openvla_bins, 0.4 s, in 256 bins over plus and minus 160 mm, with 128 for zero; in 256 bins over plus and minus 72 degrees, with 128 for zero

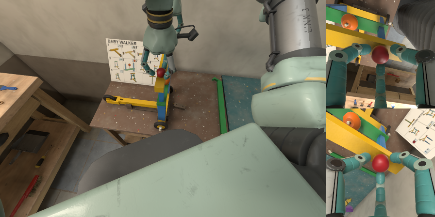R 23 -309 531, 0 52 86, 9 -85 51, 39, tips 0 -28 146, 24 14 146, -24 14 147. L -7 -130 424, 0 51 86, 62 68 -40, 40, tips 0 28 147, 24 -14 147, -24 -14 147. Base. Camera 742, 0 -51 -86

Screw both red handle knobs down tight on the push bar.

128 128 128 128 128 128 24 128 135 128 121 124 127 135 124 127 128 128 128 128 128 128 44 128 121 128 122 131 127 134 132 127 128 128 128
